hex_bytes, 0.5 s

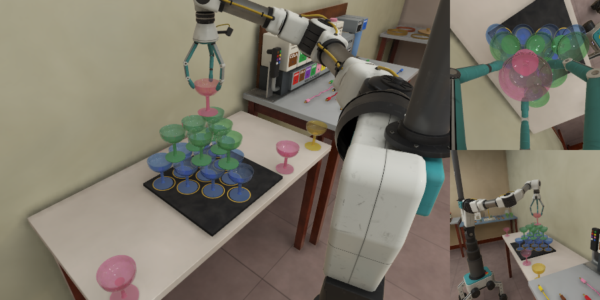R -61 392 1025, 0 100 -1, -21 -1 -98, 84, tips 0 -47 199, 43 25 199, -42 24 199. Base. Camera 771, 0 55 84, 100 0 0

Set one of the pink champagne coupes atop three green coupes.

7FB7E786780080080099F800800800800800800800800800800800800
